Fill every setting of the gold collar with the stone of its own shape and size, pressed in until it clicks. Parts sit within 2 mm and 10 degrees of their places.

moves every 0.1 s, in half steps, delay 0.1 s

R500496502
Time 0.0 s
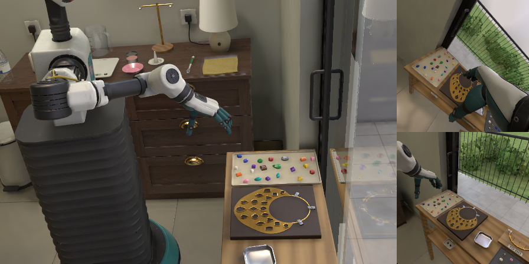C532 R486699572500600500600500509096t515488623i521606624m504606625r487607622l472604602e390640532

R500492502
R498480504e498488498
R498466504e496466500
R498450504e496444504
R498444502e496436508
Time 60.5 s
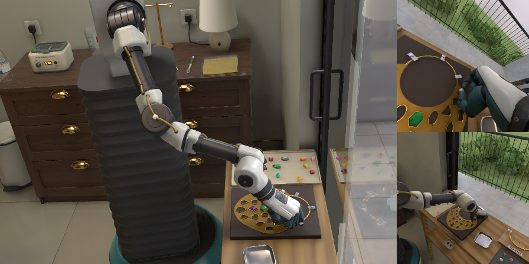C532 R539760527500600501596500471002t517534606i518556608m506545565r490542557l478541552e450687573

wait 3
R498494502
hold
hold
R498496502500504500500
R498498500500508500500
hold
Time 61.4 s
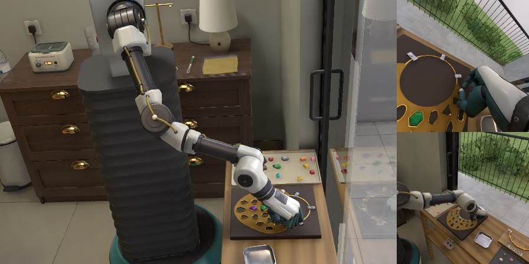C532 R538760526500600500595500470002t517534606i518556608m506545565r490542557l478541552e449688573

R498498502
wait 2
Rt500502499i500498499
Rt499500500i500499500
Rt500498500i500502500
Rt500495502i499505500
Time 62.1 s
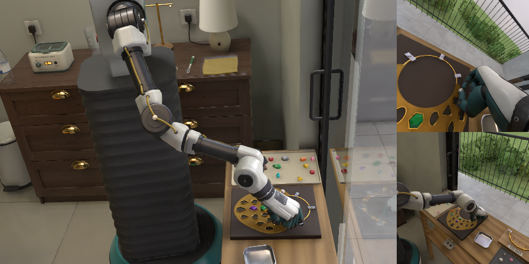C532 R538761526500600500595500468002t517534606i518556609m506545565r490542557l478541552e449688573

Rt500495501i499508500m500500502r500500502l500500502
Rt500497500m500499505r500498503l500499504
Ri500504499m500500506r500499506
Ri500501499m500500506l501498504
R498492502m500500504r500500504
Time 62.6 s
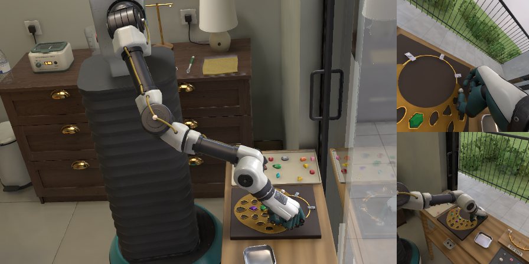C532 R538761526500600500595500468010t517529607i518565608m506544570r490540562l478540556e449688573

R498484504m500500502l501499503
R502482516m500500502r500500502
R510486540500498500500
R522494572500494500500
R532496602500492500500
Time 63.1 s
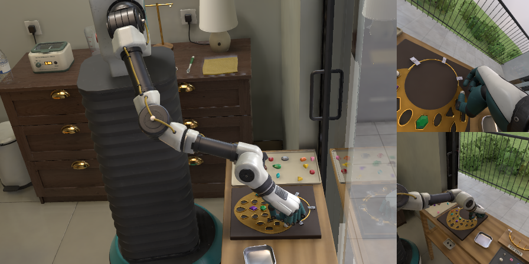C532 R540759530500600500595500469010t517529607i518565608m506544574r490540566l479539559e448688573

R539494620500490500500
R541496626500490500500
R541496624500490500500
R543498624500490500500
R541500622500490500500
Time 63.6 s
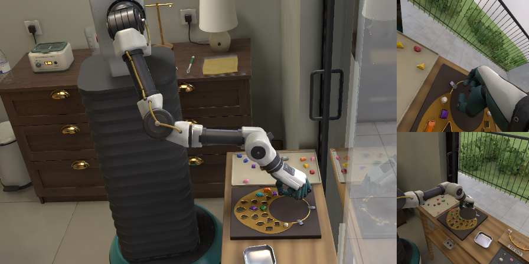C532 R549758558500600500597500476010t517529607i518565608m506544574r490540566l479539559e448697583

R541506624500488500500
R535514610500490500500
R526518582500494500500
R516516550500496500500
hold
